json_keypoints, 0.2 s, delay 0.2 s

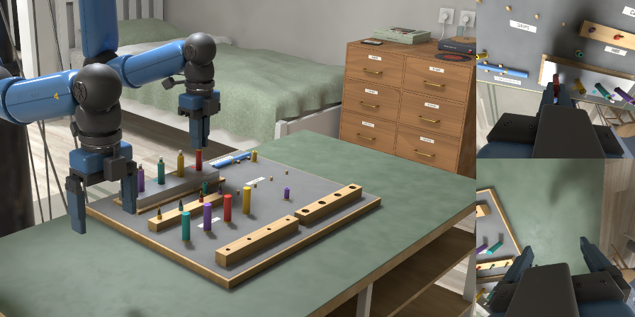R 611 -187 975, 0 0 -100, 0 -100 0, 94. L 389 252 940, 0 0 -100, 4 -100 0, 11. Base. Camera 1453 -784 1474, -63 69 -36, 73 68 3
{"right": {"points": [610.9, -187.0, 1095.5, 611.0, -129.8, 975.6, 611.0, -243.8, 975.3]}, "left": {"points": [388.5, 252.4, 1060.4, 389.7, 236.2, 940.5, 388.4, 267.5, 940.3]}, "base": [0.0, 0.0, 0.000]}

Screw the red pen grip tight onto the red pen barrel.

{"right": {"points": [611.0, -186.8, 1095.5, 610.9, -129.6, 975.6, 611.0, -243.6, 975.5]}, "left": {"points": [388.8, 252.7, 1060.4, 378.9, 242.4, 940.4, 398.9, 262.1, 940.4]}}
